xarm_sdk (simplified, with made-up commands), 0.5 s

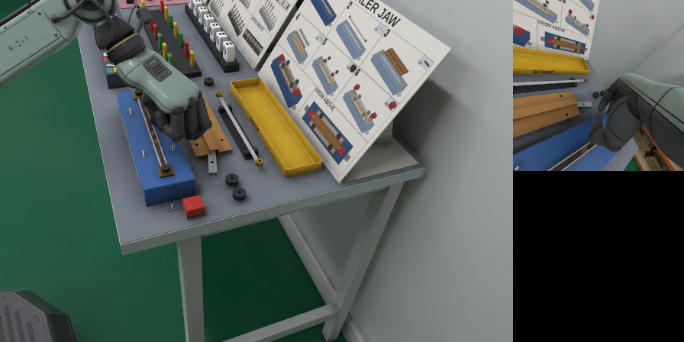R 598 -107 872, 4 -2 -100, 51 -86 4, 9, tips 22 35 128, 24 75 130, 8 52 89, -13 48 80. Base. Camera 375 -690 1361, 42 61 -68, 86 -51 7
arm.set_servo_cartesian([597.8, -107.1, 872.1, 177.7, -1.5, 30.7])
arm.set_gripper_position(67)
arm.move_thumb(21.9, 35.3, 128.2)
arm.move_index(23.7, 74.9, 130.3)
arm.move_middle(7.6, 52.2, 89.4)
arm.move_ring(-13.3, 48.1, 79.9)
base.move(0.0, 0.0, 0.0)

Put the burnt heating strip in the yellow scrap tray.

arm.set_servo_cartesian([547.7, -162.3, 864.6, 177.2, -0.1, 3.8])
arm.set_gripper_position(48)
arm.move_thumb(22.0, 38.0, 128.5)
arm.move_index(23.7, 75.0, 130.5)
arm.move_middle(8.6, 52.2, 89.4)
arm.move_ring(-13.3, 48.0, 80.2)
base.move(-0.2, 0.0, 0.0)
